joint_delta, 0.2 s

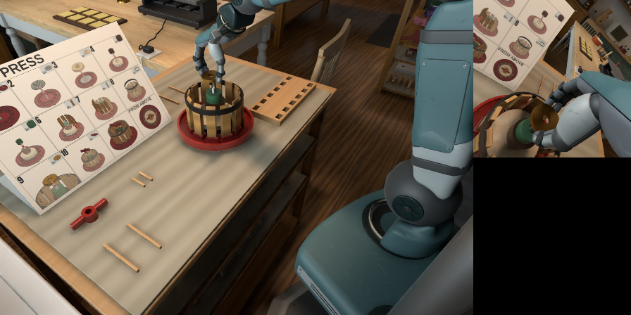R joints -11 7 106 30 0, 579 118 189, 0 0 -100, 98 19 0, 41, tips 15 18 124, 24 74 126, 7 75 125. Torso joints 486. Base. Camera -62 453 572, 61 -40 -68, -54 -84 0

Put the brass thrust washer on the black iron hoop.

R505501509486498485t501511498i499493499m500494498 B500500500
